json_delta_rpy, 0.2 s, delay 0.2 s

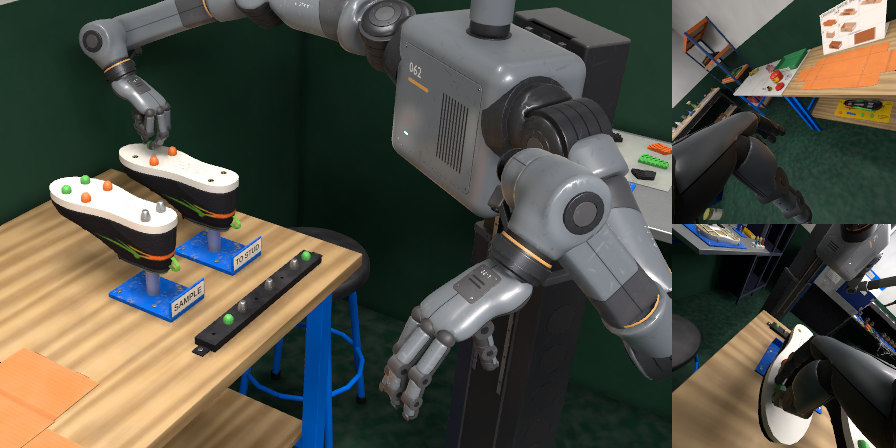R 409 -594 199, 0 -1 -100, -52 86 -1, 8, tips 17 32 123, 24 56 124, 6 57 124, -13 41 61. L 413 473 382, 0 0 -100, -100 0 0, 96, tips 17 13 122, 29 -106 123, 6 -107 125, -18 -107 121. Base. Camera 879 1078 978, -42 -77 -49, -89 45 5

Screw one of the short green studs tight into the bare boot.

{"right": {"position": {"x": 1.0, "y": 0.7, "z": -0.3}, "rotation": {"roll": 0.1, "pitch": 0.0, "yaw": -25.7}, "grip": 0.00, "thumb": {"thumb_x": 0.0, "thumb_y": -1.4, "thumb_z": 0.9}, "index": {"index_x": 0.0, "index_y": 1.6, "index_z": 0.1}, "middle": {"middle_x": 0.0, "middle_y": 1.1, "middle_z": 0.6}}}
